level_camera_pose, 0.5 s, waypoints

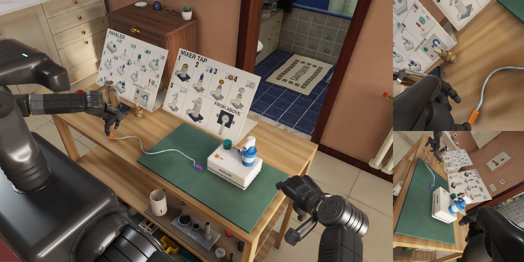R 248 679 475, 12 93 34, -46 -25 85, 56, tips 15 -1 125, 16 95 126, 7 43 74, -10 40 66, -21 39 60. L -367 835 954, -23 97 -3, -38 -12 -92, 24, tips 15 -20 125, 16 -74 125, 7 -44 74, -10 -40 66, -22 -39 60. Base. Camera 883, 0 66 75, 100 1 0
R562670369512593534454475585056t500500500i500500500m500500500r500500500l500500500 L408709488477597497462488408024t500500500i500500500m500500500r500500500l500500500 B500500500

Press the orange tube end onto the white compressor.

R562670369512593534454474585056 L411708487450587500484491402023r500500499l501500499
